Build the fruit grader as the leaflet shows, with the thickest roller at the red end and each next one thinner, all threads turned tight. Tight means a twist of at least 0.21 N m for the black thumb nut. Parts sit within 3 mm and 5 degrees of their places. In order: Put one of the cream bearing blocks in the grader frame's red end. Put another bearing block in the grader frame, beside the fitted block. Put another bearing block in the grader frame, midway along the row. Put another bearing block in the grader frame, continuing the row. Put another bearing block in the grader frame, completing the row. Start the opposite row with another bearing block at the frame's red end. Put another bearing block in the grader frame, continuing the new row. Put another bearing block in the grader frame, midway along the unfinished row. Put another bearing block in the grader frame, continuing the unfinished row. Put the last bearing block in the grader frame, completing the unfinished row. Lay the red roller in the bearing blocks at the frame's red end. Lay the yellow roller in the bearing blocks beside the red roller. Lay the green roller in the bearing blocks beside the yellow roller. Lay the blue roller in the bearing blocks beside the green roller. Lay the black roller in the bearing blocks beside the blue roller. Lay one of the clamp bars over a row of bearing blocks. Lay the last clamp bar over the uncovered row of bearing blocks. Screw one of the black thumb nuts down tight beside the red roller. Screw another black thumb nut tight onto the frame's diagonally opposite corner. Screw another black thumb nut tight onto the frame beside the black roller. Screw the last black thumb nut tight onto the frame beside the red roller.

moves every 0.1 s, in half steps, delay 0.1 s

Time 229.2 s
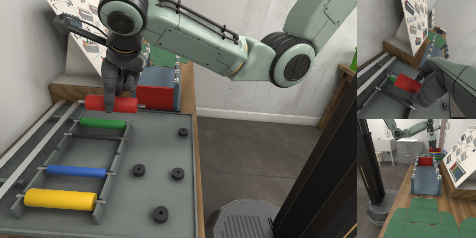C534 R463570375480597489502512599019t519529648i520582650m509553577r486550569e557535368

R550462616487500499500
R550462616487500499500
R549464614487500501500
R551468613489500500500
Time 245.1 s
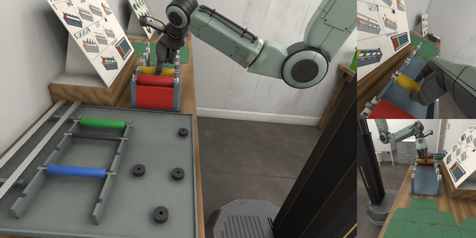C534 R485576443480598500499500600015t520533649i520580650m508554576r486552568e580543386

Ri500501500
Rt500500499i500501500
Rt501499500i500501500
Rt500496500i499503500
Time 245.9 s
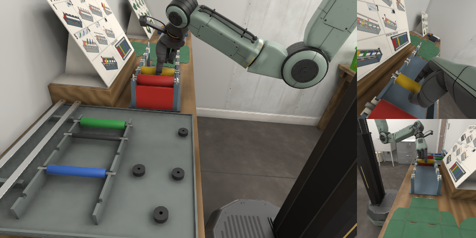C534 R485577443480598500499500600022t520528648i520584650m508553578r486551569e580543386

R500472500i500501500m499499508r500499506
R496450491m500500503r500499506
R490430476m500500503r500498505
R478438449m500500503
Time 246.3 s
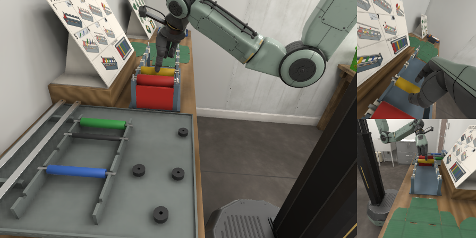C534 R485568442480598500499500600022t520527648i520585650m508552586r487550578e578543386

R462462416499502498500
R451486393m500501502
R449502387499502498500
R449510387
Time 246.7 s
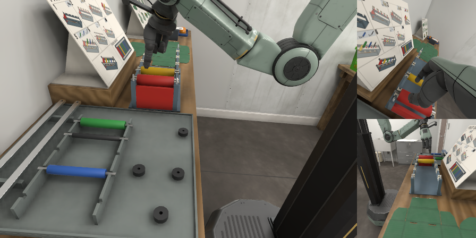C534 R476561423480598500501500600022t520527649i520585650m508552589r486548579e571541383

R451510388500502500500
R451510388
R450510389498502501500
R450518391
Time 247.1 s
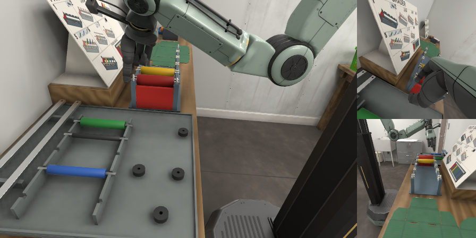C534 R465564398480598502502499600023t520527649i520585650m508552590r486548579e562538376

R453530396
R465548419
R479566450
R490568478
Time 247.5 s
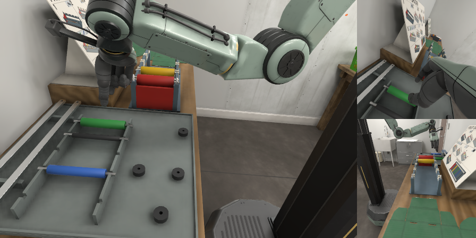C534 R456572378480598502503499600023t520527649i520585650m508552590r486548579e553534368

R497558493498500501500
R502538499
hold
R501502502
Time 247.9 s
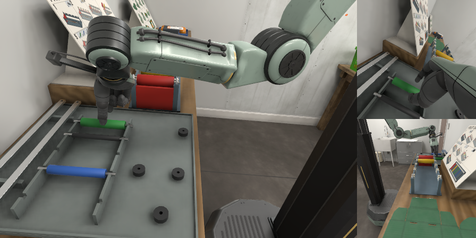C534 R456583376480598501503499600023t520527649i520585650m508552590r486548579e553533367

hold
hold
R494512502
R487528506
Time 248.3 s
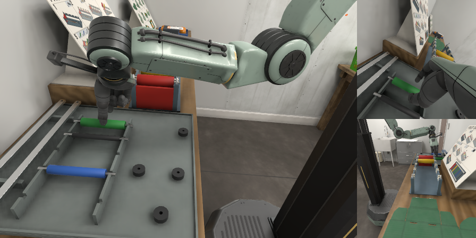C534 R455583376480598501503500600023t520527649i520585650m508552590r486548579e553534367

R483536507500502500500
R485538506
R492526506
R497510503
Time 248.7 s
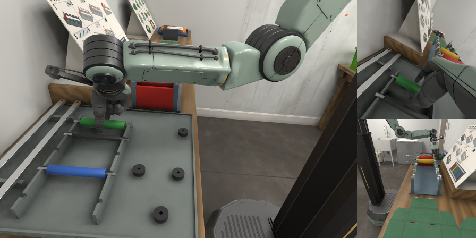C534 R452591378481598501504500600023t520527649i520585650m508552590r486548579e550532367

hold
hold
Rt500502500i500498500
Rt499504500i500496500
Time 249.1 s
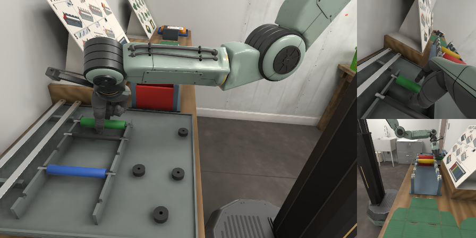C534 R452592378480598501504500600023t520527649i520585650m508552590r486548579e550532367

Ri500495500
Rt500504500i501495500
Rt500504500i500495500
Ri500495500
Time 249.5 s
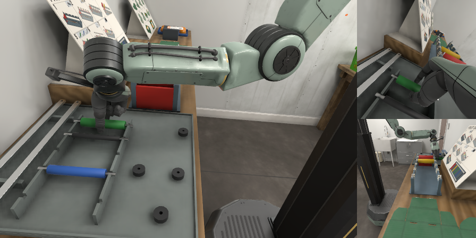C534 R452592378480598501504500600015t519532649i520580650m508552590r486548579e550532367

Rt500504500i500495500
Rt500504500i501495500
Rt500499500i500499500
Rt500505499i501493498m500500498r500500499
Rt501511497i502488496m500499496r500500496
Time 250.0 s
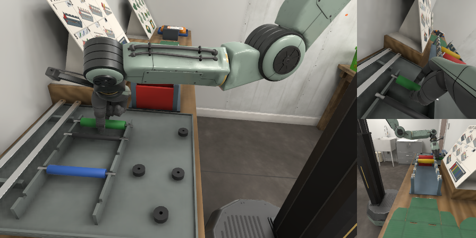C534 R452592378480598501504500600011t519534649i521577651m508552590r486548579e550532367

Rt501515495i502485495
R499494498t501515496m500500496r500500496
R500474500t501515496m500500496r500500497
R500450500m500500496r500500497
